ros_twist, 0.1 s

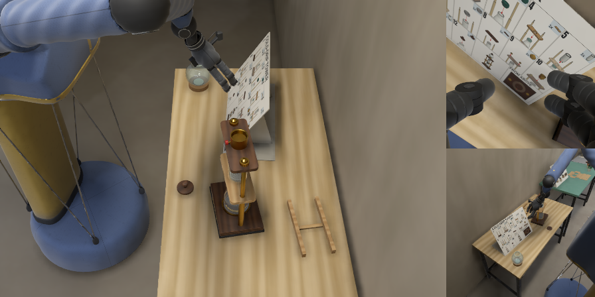R 633 61 305, 39 23 -89, 71 -69 13, 58, tips 0 -41 176, 15 39 178, -15 40 178. Base. Camera 924 -1182 1421, -15 64 -75, 97 23 1

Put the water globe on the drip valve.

twist: {linear: {x: -0.113, y: 0.190, z: -0.099}, angular: {x: 0.14, y: 0.07, z: -0.01}}
gripper: {position: 0.067}
thumb: {thumb_x: 0.000, thumb_y: -0.064, thumb_z: 0.000}
index: {index_x: 0.000, index_y: 0.065, index_z: 0.000}
middle: {middle_x: 0.000, middle_y: 0.064, middle_z: 0.000}
cmd_vel: {linear: {x: 0.000, y: 0.000}, angular: {z: 0.00}}
